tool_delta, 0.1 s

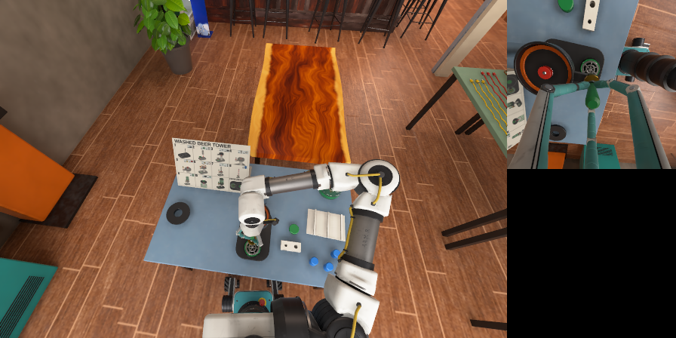R -6 880 214, 0 100 -4, -44 -3 -90, 10, tips 0 -11 199, 10 6 199, -11 6 199. Base. Camera 1109, 0 85 53, 100 0 0

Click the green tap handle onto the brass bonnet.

R500500506500500500490t500514496i480488491m521489490 B500500500
